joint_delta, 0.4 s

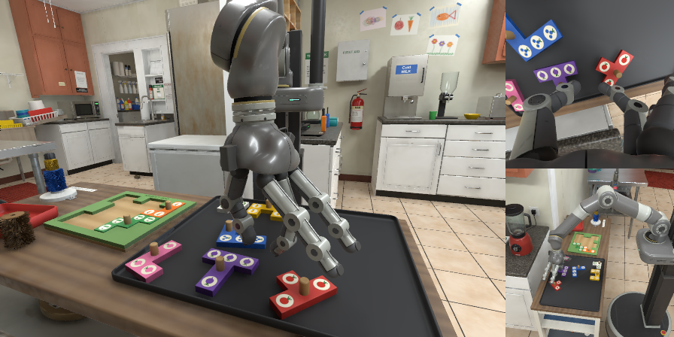R joints -6 55 2 81 -11 49 -71, 697 93 88, 1 5 -100, 43 90 5, 32, tips 0 -29 176, 30 124 157, 0 26 178, -30 125 157. Torso joints 902. Base. Camera 1046 170 292, -94 -24 -25, -24 97 -3

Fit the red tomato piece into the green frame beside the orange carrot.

R439550487422503525527501t500499500i500500500m500500500r500500500 B500500500
